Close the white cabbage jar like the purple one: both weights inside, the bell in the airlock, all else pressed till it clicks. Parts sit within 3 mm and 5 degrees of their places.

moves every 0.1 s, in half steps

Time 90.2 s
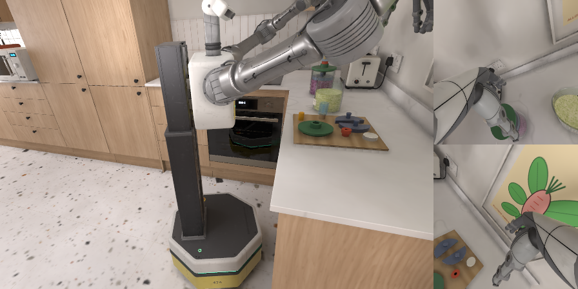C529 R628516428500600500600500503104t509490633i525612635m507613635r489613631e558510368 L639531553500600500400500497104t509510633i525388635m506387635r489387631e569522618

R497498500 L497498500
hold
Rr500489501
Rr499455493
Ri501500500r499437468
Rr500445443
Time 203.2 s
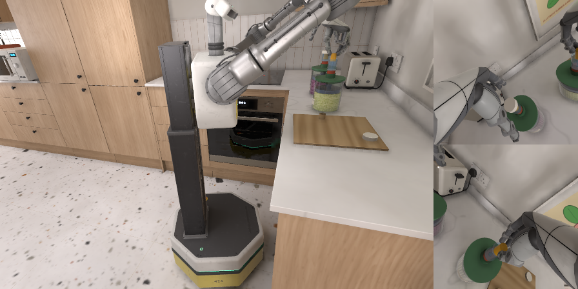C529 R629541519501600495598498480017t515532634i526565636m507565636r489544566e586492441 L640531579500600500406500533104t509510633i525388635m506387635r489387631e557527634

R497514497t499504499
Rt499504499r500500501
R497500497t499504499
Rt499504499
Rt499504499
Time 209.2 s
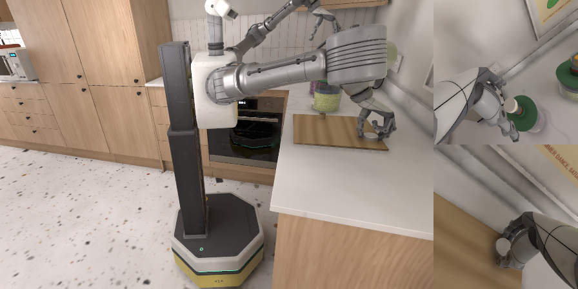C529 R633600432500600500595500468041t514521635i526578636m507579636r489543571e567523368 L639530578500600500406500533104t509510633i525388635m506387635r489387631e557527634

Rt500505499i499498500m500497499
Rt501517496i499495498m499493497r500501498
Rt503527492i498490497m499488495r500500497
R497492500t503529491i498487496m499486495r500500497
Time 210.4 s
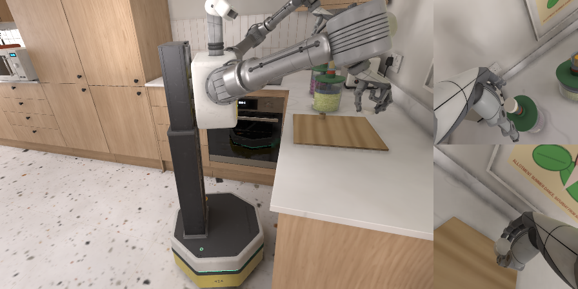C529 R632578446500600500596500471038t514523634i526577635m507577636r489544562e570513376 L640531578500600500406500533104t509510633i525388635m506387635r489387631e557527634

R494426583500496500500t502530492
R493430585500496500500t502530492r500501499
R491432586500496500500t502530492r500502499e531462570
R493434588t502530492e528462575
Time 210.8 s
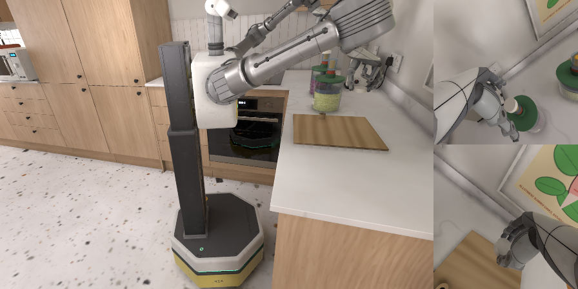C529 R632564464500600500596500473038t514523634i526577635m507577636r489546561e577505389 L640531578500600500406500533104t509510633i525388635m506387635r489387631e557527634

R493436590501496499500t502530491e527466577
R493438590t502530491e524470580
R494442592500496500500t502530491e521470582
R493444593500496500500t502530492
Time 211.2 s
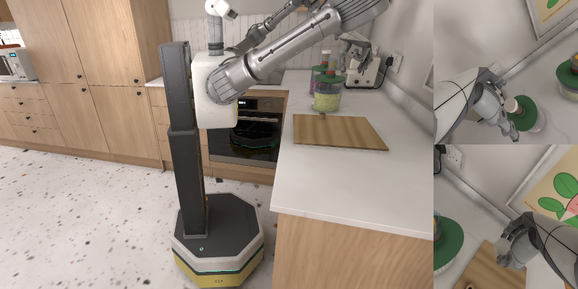C529 R631551484500600500597500475038t514523634i526577635m507577636r489547560e582497406 L639531579500600500406500533104t509510633i525388635m506387635r489387631e557527634

R494448595501496499500t502529492
R493454593501496499500t502529492
R493462590t502530492
R493472585501496499500t502530492
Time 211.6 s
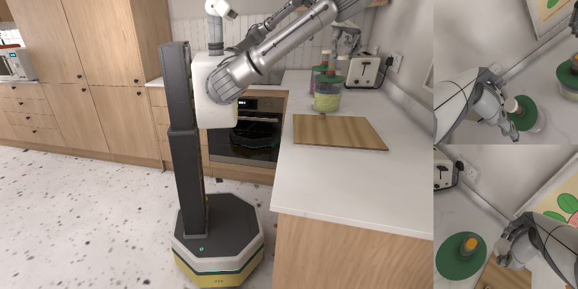C529 R630541504500600500597500478038t514523634i526577635m507577636r489547560e584493425 L639531579500600500406500533104t509510633i525388635m506387635r489387631e557527634

R494484575t502530491
R495496558t502530491
R494506542501498499500t502530491
R495510524t502529492
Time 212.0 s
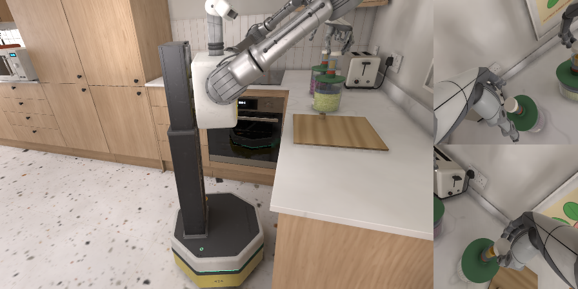C529 R629540518500600500598500479038t514523634i526577635m507577636r489547560e585492437 L639531579500600500406500533104t509510633i525388635m506387635r489387631e557527634

R496510510t502529492
R497506500t502529492
Rt502529492
Rt502529492
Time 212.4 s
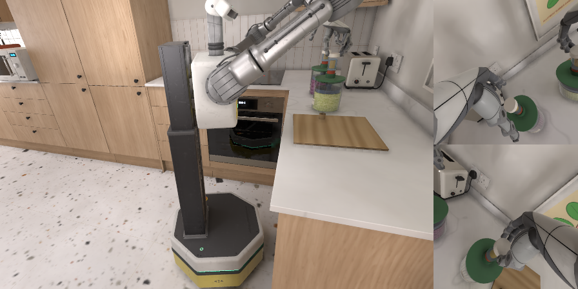C529 R629542519500600500598500480038t514523634i526577635m507577636r489547560e586493438 L639531579500600500406500533104t509510633i525388635m506387635r489387631e557527634

Rt502529492
Rt502529492
Rt502529492
Rt502529491
Rt502529491
Rt501529492
Rt501529492
Rt501529492
Rt501529492
Rt501529492
Rt501529492
Rt501529492
Rt501529492
Rt501529492
Rt501529492
Rt503539486i497480494m499480492
R497500497499500499500t503542485i497479494m499479492
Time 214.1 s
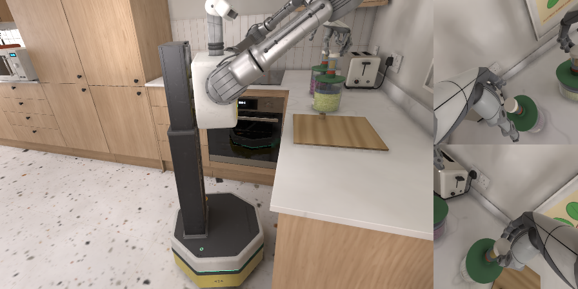C529 R629542519500600500598500480038t514523634i526577635m507577635r489547560e586493438 L639531579500600500406500533104t509510633i525388635m506387635r489387631e557527634

R497502497500500497500t503542484
R496504499500500497500t503542484i497478494
R494506497500500497500t503542484
R497508497t503542484m500478492
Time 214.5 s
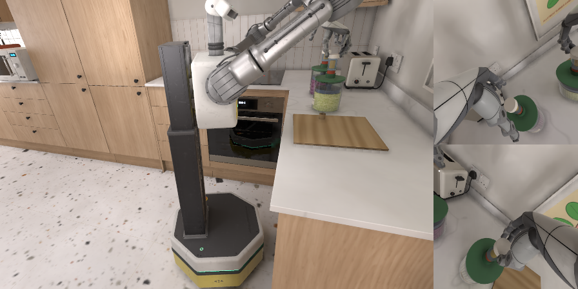C529 R629543519502600500598498480037t514523634i526577635m507577635r489547560e586493438 L639531579500600500406500533104t509510633i525388635m506387635r489387631e557527634

R497510497t503542484
R497512497t503542484
R497512497t503542484
R497512497t503542484
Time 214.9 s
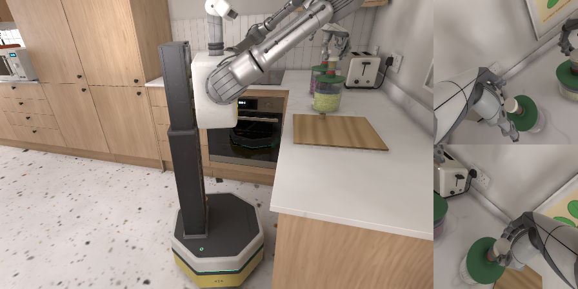C529 R629546519502600500598498480038t514523634i526577635m508577636r489547560e587494438 L640531579500600500406500533104t509510633i525388635m506387635r489387631e557527634

R497510497t503542484
R497510497t503542484
R499512499t503541484
Rt503541484
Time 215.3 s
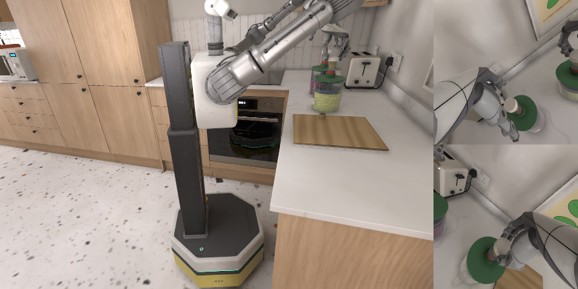C529 R629546519502600500598498480037t514524634i526577635m508577636r489547560e587494438 L639530579500600500406500533104t509510633i525388635m506387635r489387631e557527634

Rt503541484
Rt503541484
Rt503541484
R497504497t501522495i499489498m499489497
R497498497t500500501i500499500m500499500
R499496499t500499500i500501500m500501500
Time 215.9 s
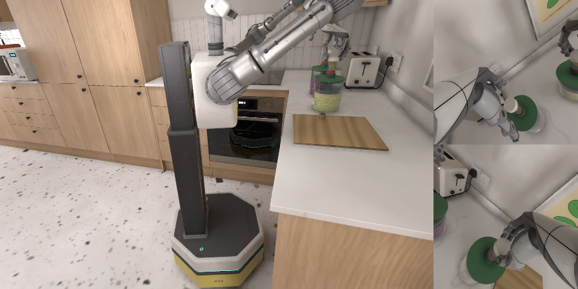C529 R629546519502600500598498480040t514521635i527577636m508578636r489547560e587494438 L640531579500600500406500533104t509510633i525388635m506387635r489387631e557527634

hold
R496492499t500501499i500501500m500501500
R494480497i500501500m500501500
R494472497t500497500i499505500m500505500
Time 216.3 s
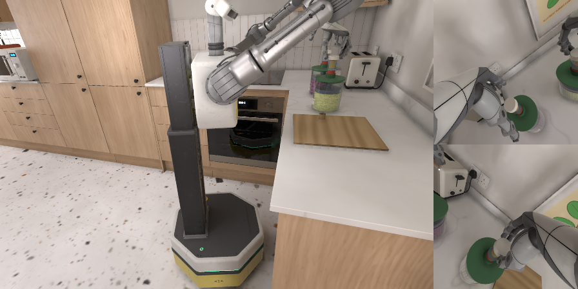C529 R629544519502600500598498480043t514521634i527579636m508580636r489547560e586493438 L640531579500600500406500533104t509510633i525388635m506387635r489387631e557527634

R492474497t499493500i499509500m500508500r500498505
R482480501t499493500m499508500
R467488504t499496500i500504500m499503500r500499506
R457496505t500499500r500499506
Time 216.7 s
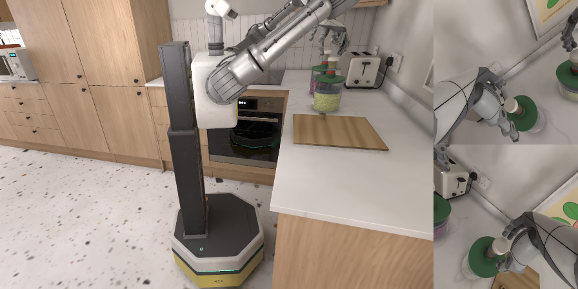C529 R624541520502600500598498480057t513514634i526587636m507588636r489545566e585491439 L640531579500600500406500533104t509510633i525388635m506387635r489387631e557527634

R459504504t500501500r500499505
R472510502r500498504
R487516501r500499502
R496522499
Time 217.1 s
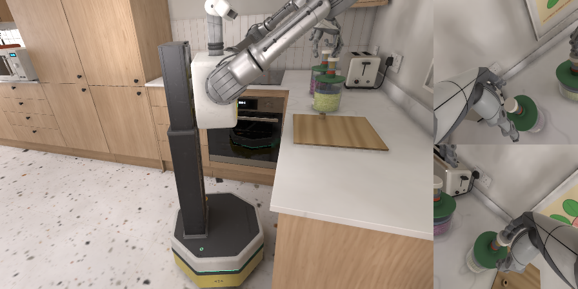C529 R620543521503600500598497480056t513515634i526587636m507586635r489543571e584490439 L639530579500600500406500533104t509510633i525388635m506387635r489387631e557527634

R497526497i500499500
R497536497
R500546497
R500548497
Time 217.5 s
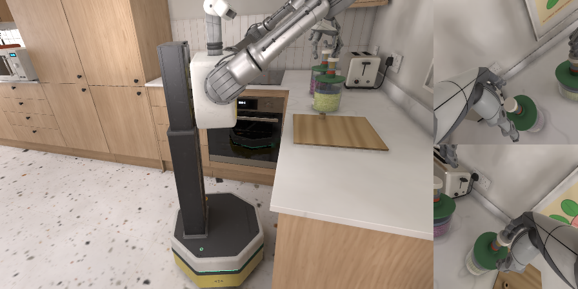C529 R620544521507600501598493480057t513515634i526588635m507587634r489543571e584491439 L639530578500600500406500533104t509510633i525388635m506387635r489387631e557527634

R500548497
R503546497
Ri499497501m500498503
hold
R501528496t499496500i500502501m500504503
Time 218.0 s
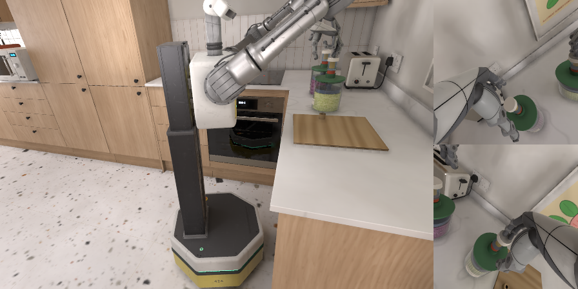C529 R620544521509600500597491480056t513515634i526587635m507587634r489543571e584490439 L639530578500600500406500533104t509510633i525388635m506387635r489387631e557527633

R501500496t499492500i500507501m500509503
R501482496t498491500i500511501m500513503
R500474497i500511500m500515502
R490462493i500504500m500507500
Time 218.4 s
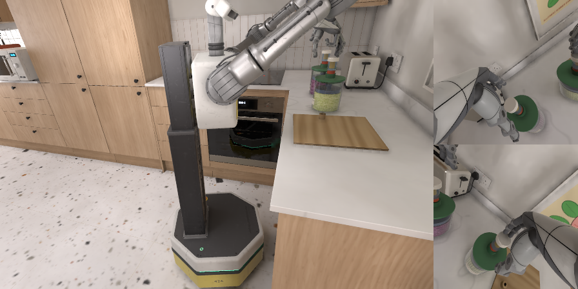C529 R621541521503600500598497480075t511507634i526597636m507599637r489543571e584490439 L640531579500600500406500533104t509510633i525388635m506387635r489387631e557527633

R478452485m500499499
R466444477i500498500m500496499
R460444470e476470476
R457452467m500498499e475472474
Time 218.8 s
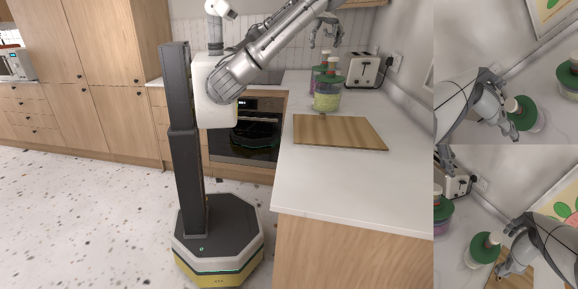C529 R615531517503600500598497480076t511505634i526597636m507597636r489543571e580485435 L639530579500600500406500533104t509510633i525388635m506387635r489387631e557527634

R460462470
R469472477
R479482484
R487492490
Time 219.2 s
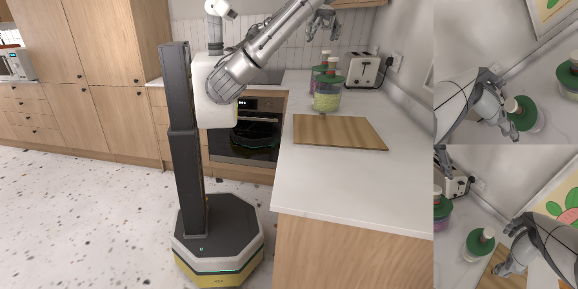C529 R608525512503600500598498480075t511505634i526597636m507596635r489543571e576481431 L639530579500600500406500533104t509510633i525388635m506387635r489387631e557527634

hold
R497498497
hold
hold
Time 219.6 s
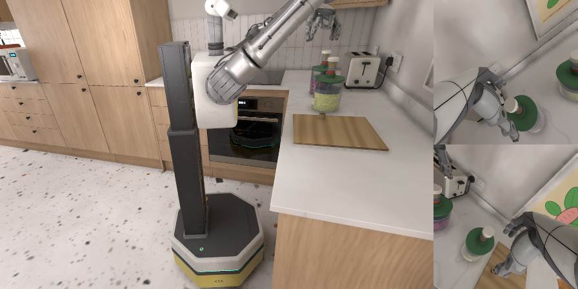C529 R608524512502600500598498480075t511505634i526597636m507596635r489543571e576481430 L640531579500600500406500533104t509510633i525388635m506387635r489387631e557527634

hold
hold
hold
hold
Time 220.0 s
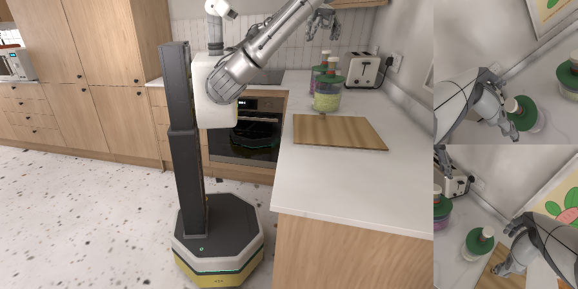C529 R608524512502600500598498480075t511505634i526597636m507596635r489543571e576481430 L639531579500600500406500533104t509510633i525388635m506387635r489387631e557527634

done
